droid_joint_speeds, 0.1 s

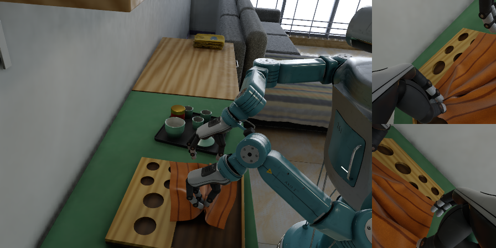R joints 104 -3 -86 70 -130 87 -100, 634 62 81, -1 0 -100, 99 -14 0, 61, tips 15 9 124, 21 85 126, 4 85 125. L joints 75 38 -43 91 47 -82 26, 665 248 71, 0 0 -100, -99 14 0, 0, tips 16 -29 123, 21 -44 123, 5 -43 124. Torso joints 155. Base. Camera 752 818 659, -5 -85 -52, -100 3 6

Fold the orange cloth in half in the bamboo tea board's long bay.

[0.02, -0.20, -0.08, -0.26, 0.05, -0.09, 0.00, 0.37, 0.000, 0.000, 0.000, 0.000, 0.000, 0.000, 0.000, 0.000, 0.000, -0.05, 0.08, 0.04, -0.07, 0.06, 0.09, -0.12, 1.00, 0.000, 0.000, 0.000, 0.000, 0.000, 0.000, 0.000, 0.000, 0.000, 0.010, 0.000, 0.000, 0.00]
